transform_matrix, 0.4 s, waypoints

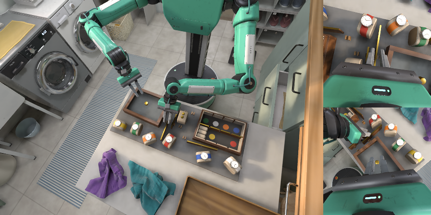R 627 -112 197, 32 51 -80, 85 -53 0, 18. L 681 59 82, 56 2 -83, 3 -100 0, 16. Camera 945 240 884, -36 -27 -89, -39 91 -12
right matrix: 0.418 0.850 0.320 0.627 0.677 -0.526 0.515 -0.112 0.606 0.002 -0.795 0.197; gripper: 0.018
left matrix: 0.830 0.027 0.557 0.681 0.021 -1.000 0.017 0.059 0.557 -0.003 -0.830 0.082; gripper: 0.016

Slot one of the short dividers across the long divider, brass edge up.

right matrix: 0.417 0.850 0.320 0.628 0.677 -0.526 0.515 -0.112 0.606 0.002 -0.795 0.197
left matrix: 0.830 0.027 0.557 0.680 0.026 -1.000 0.011 0.059 0.557 0.005 -0.831 0.041
